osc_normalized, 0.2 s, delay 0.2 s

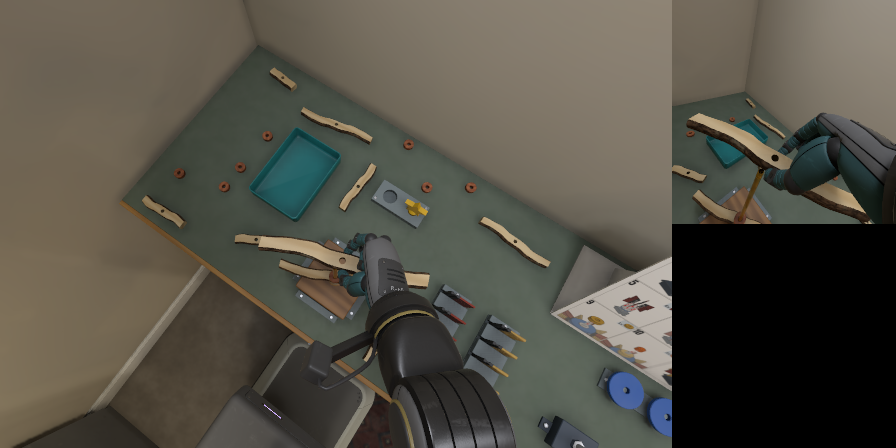R 460 158 336, -14 40 -91, 94 34 1, 9, tips 13 24 104, 13 54 105, 6 37 53. Base. Camera 417 146 729, 19 13 -97, 57 -82 0

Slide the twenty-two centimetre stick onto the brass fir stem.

[0.001, 0.001, -0.023, 0.000, 0.000, 0.000, 1.00, 0.000, 0.000, 0.000, 0.000, 0.000, 0.000, 0.000, 0.000, 0.000, 0.000, 0.000, 0.000]
